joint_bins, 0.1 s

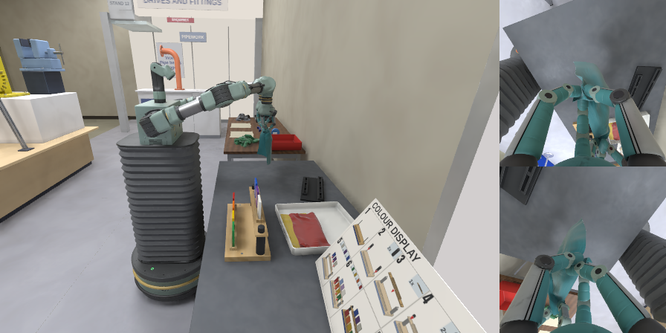R joints 114 8 -107 51 -101 116 9, 609 -75 305, 0 1 -100, -99 13 0, 10, tips 0 -7 142, -18 -10 133, -8 7 142. L joints 112 9 -102 51 -109 120 16, 609 80 304, 0 0 -100, 97 26 0, 3, tips 0 10 146, 6 -5 144, -10 -5 144. Torso joints 340. Base. Camera 460 -1399 617, 5 93 -37, 100 -4 1

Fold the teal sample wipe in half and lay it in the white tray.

128 128 128 128 128 128 128 0 128 128 128 128 128 128 128 128 128 128 128 128 128 128 128 128 0 128 128 128 128 128 128 128 128 128 128 130 109 128
